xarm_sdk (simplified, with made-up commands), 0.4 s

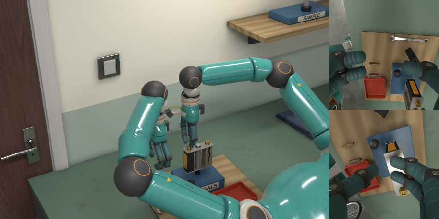R 475 48 1084, -1 0 -100, 89 -46 -1, 15, tips 0 -16 145, 12 16 146, -12 16 146. L 431 231 1110, 0 0 -100, 97 -26 0, 45, tips 0 32 129, 12 -30 131, -12 -30 131. Base. Camera -500 986 1962, 67 -57 -49, -65 -76 -1
right.set_servo_cartesian([475.2, 47.6, 1083.6, -179.3, 0.1, 62.3])
right.set_gripper_position(102)
right.move_thumb(0.0, -16.0, 144.5)
right.move_index(11.5, 16.2, 145.9)
right.move_middle(-11.5, 16.4, 145.8)
left.set_servo_cartesian([431.3, 231.3, 1110.5, -179.8, -0.1, 75.2])
left.set_gripper_position(303)
left.move_thumb(0.0, 31.7, 129.3)
left.move_index(11.5, -30.3, 130.7)
left.move_middle(-11.5, -30.3, 130.7)
base.move(0.0, 0.0, 0.0)

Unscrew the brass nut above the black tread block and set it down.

right.set_servo_cartesian([487.1, 40.1, 1083.5, -179.7, 0.5, 11.4])
right.set_gripper_position(104)
right.move_thumb(0.0, -17.0, 145.4)
right.move_index(11.5, 15.7, 146.0)
right.move_middle(-11.5, 15.4, 146.0)
left.set_servo_cartesian([431.2, 231.6, 1110.1, -179.7, -0.1, 75.2])
left.set_gripper_position(304)
left.move_thumb(0.0, 31.7, 129.4)
left.move_index(11.5, -31.0, 130.6)
left.move_middle(-11.5, -31.0, 130.6)
base.move(-0.1, -0.1, 0.0)
